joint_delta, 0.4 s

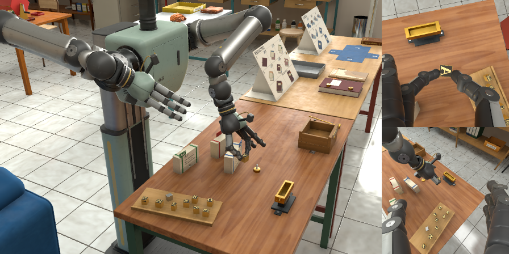R joints 51 142 -45 143 -6 41 -172, 364 -303 1237, 54 61 -58, 78 -63 7, 126, tips 0 -75 145, 23 74 147, 0 74 147, -23 74 147. L joints 111 -1 -109 109 -68 -14 -84, 491 -91 987, 44 -12 -89, -25 -97 0, 16, tips 0 18 145, 23 -87 141, 0 -16 146, -23 -87 141. Torso joints 749. Base. Camera 1003 -1197 1714, -49 75 -46, 85 53 -3

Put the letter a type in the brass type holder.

R501501499500500501500500 L496504503498498500520485t500492497i500499499m500513495r500499499
